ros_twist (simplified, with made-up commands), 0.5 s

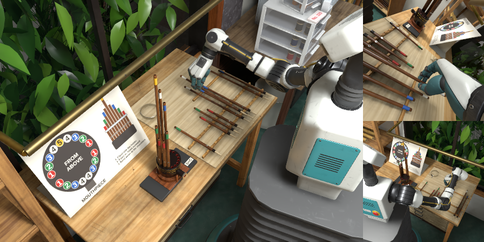R 483 -397 91, 6 -1 -100, 30 95 1, 4, tips 15 37 124, 24 56 126, 7 56 126, -10 43 56, -22 42 51. Base. Camera 145 643 1136, 24 -60 -76, -93 -38 0

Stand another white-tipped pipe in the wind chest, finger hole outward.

twist: {linear: {x: 0.025, y: -0.038, z: 0.102}, angular: {x: -0.78, y: -0.15, z: -0.30}}
gripper: {position: 0.000}
thumb: {thumb_x: 0.000, thumb_y: 0.000, thumb_z: 0.000}
index: {index_x: 0.000, index_y: 0.000, index_z: 0.000}
middle: {middle_x: 0.000, middle_y: 0.000, middle_z: 0.000}
ring: {ring_x: 0.000, ring_y: 0.000, ring_z: 0.000}
little: {little_x: 0.000, little_y: 0.000, little_z: 0.000}
cmd_vel: {linear: {x: 0.000, y: 0.000}, angular: {z: 0.000}}
